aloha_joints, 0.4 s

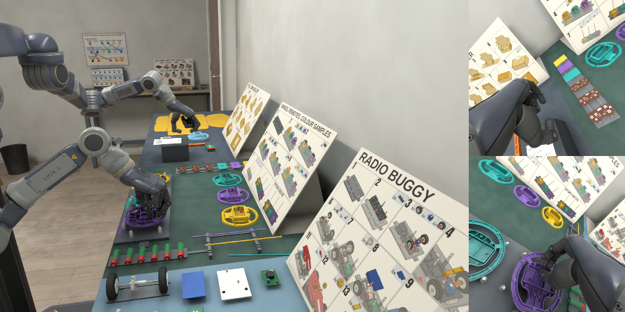R joints -44 -3 27 123 -10 -85 17, 402 -137 49, 0 0 -100, 100 -3 0, 6, tips 15 37 124, 25 56 126, 6 59 124, -10 43 56, -22 41 51. L joints 74 62 -77 103 51 -72 21, 505 331 125, 0 0 -100, -100 1 0, 18, tips 17 -24 106, 17 -70 108, 6 -44 74, -10 -40 66, -21 -39 60. Torso joints 563. Base. Camera 492 -911 473, 15 93 -34, 99 -17 -2
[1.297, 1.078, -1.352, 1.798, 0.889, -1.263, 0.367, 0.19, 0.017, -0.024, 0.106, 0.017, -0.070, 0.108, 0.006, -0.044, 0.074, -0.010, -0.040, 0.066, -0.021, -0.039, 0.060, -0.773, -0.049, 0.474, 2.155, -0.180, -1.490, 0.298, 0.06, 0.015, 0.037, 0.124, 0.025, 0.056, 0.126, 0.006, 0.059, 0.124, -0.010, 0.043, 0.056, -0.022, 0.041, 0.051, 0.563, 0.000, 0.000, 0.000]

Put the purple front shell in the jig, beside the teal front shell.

[1.297, 1.077, -1.352, 1.797, 0.889, -1.263, 0.367, 0.19, 0.017, -0.023, 0.106, 0.017, -0.070, 0.108, 0.006, -0.044, 0.074, -0.010, -0.040, 0.066, -0.021, -0.038, 0.060, -0.798, -0.081, 0.437, 2.132, -0.258, -1.463, 0.422, 0.00, 0.018, 0.051, 0.119, 0.022, 0.048, 0.123, 0.006, 0.054, 0.123, -0.010, 0.043, 0.055, -0.021, 0.041, 0.051, 0.563, 0.000, 0.000, 0.000]
